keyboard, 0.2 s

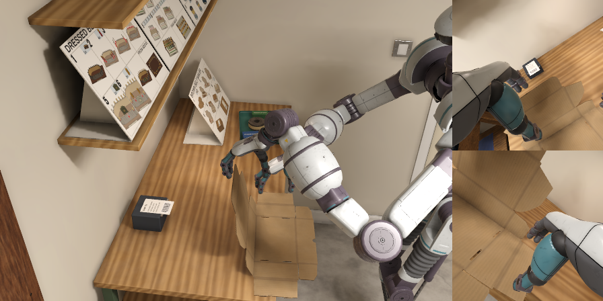R 193 1241 1525, -4 100 -4, -100 -4 -5, 102, tips 21 -3 153, 30 119 155, 6 119 154. L 67 999 1316, 6 100 2, 98 -5 -18, 101, tips 21 2 153, 30 -118 154, 6 -119 154. Base. Camera 2149, 0 57 82, 100 0 0

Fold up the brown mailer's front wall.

R> a1 r6 s10 q4 x1 L> d9 f4 s11 e1 j1 x1
